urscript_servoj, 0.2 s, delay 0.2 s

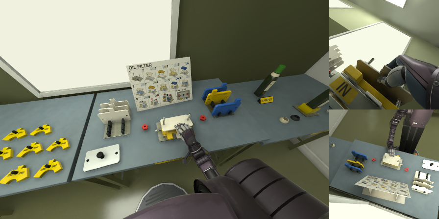R joints -28 14 5 104 -7 41 18, 387 -199 86, 96 17 -21, 19 14 97, 0, tips 14 33 105, 20 44 106, 3 43 105, -10 42 101, -22 41 91. Torso joints 734. Base. Head -20 50. Camera 121 -29 601, 60 -22 -77, -34 -94 0
servoj([-0.4895, 0.2419, 0.0956, 1.8210, -0.1300, 0.7074, 0.3128])
rq_move(255)
set_thumb([0.014, 0.033, 0.105])
set_index([0.020, 0.044, 0.106])
set_middle([0.003, 0.043, 0.105])
set_ring([-0.010, 0.042, 0.101])
set_little([-0.022, 0.041, 0.091])
set_torso([0.734])
set_base([0.000, 0.000, 0.0000])
set_head([-0.3508, 0.8730])

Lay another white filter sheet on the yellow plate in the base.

servoj([-0.4892, 0.2411, 0.0960, 1.8210, -0.1302, 0.7074, 0.3118])
rq_move(199)
set_thumb([0.013, 0.024, 0.104])
set_index([0.019, 0.058, 0.105])
set_middle([0.004, 0.054, 0.105])
set_ring([-0.010, 0.051, 0.102])
set_little([-0.023, 0.053, 0.092])
